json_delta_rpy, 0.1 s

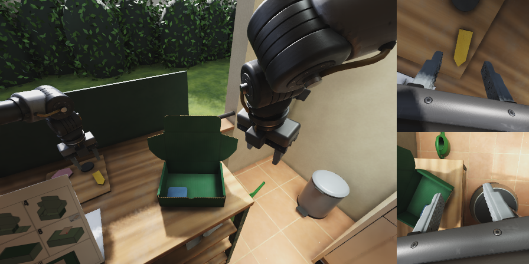R 441 -139 1211, 22 -22 -95, -70 -71 0, 60. L 579 471 981, 6 6 -100, 72 -69 0, 60. Base. Head 3 39. Camera 136 4 1512, 78 4 -63, 5 -100 0

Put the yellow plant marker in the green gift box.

{"left": {"position": {"x": -0.4, "y": -0.5, "z": -10.6}}}
